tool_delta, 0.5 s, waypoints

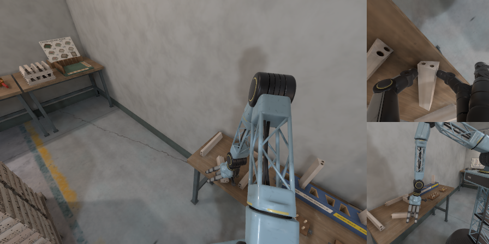R 277 996 626, -3 98 21, -100 -3 0, 43, tips 0 -36 176, 30 114 166, 0 30 178, -30 117 164. Base. Camera 1021, 0 64 77, 100 0 0

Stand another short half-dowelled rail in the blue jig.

R498501494499500500483t500513497i500486508m500482495r500486509 B500500500
